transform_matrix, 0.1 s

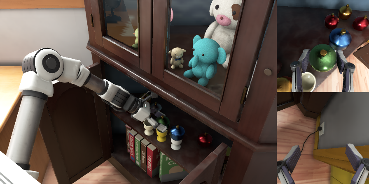R 488 -297 17, 58 39 -71, 80 -42 43, 96. L 652 365 100, 65 -42 -63, -54 -84 0, 58. Camera 154 -244 867, 42 67 -62, 84 -55 -2
right matrix: 0.135 0.802 0.582 0.488 0.821 -0.420 0.387 -0.297 0.555 0.425 -0.715 0.017; gripper: 0.096
left matrix: 0.529 -0.542 0.653 0.652 -0.340 -0.841 -0.422 0.365 0.778 0.001 -0.629 0.100; gripper: 0.058

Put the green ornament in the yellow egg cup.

right matrix: 0.135 0.801 0.583 0.488 0.821 -0.420 0.387 -0.297 0.555 0.426 -0.714 0.017
left matrix: 0.527 -0.541 0.655 0.652 -0.342 -0.841 -0.419 0.365 0.778 -0.003 -0.628 0.099; gripper: 0.055
